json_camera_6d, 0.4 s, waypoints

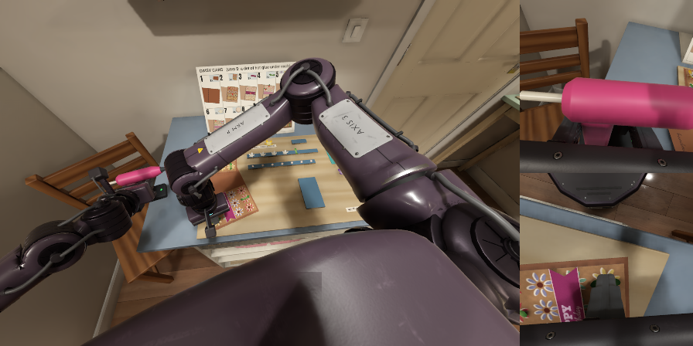R -150 160 587, 0 57 82, -90 36 -25, 0. L -373 30 543, -29 -33 90, 94 -28 20, 47. Base. Head -23 55. Camera 599, 0 -57 -82
{"right": {"position": [-0.150, 0.160, 0.587], "rotation": [0.441, 0.735, -0.515, -0.898, 0.362, -0.251], "gripper": 0.000}, "left": {"position": [-0.373, 0.030, 0.543], "rotation": [-0.188, -0.901, -0.391, 0.937, -0.284, 0.204], "gripper": 0.047}, "base": [0.000, 0.000, 0.000], "head": [-0.395, 0.959]}

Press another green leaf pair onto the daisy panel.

{"right": {"position": [-0.150, 0.164, 0.592], "rotation": [0.440, 0.737, -0.513, -0.898, 0.362, -0.252], "gripper": 0.001}, "left": {"position": [-0.372, 0.030, 0.542], "rotation": [-0.187, -0.901, -0.391, 0.937, -0.284, 0.204], "gripper": 0.046}, "base": [0.000, 0.000, 0.000], "head": [-0.395, 0.959]}
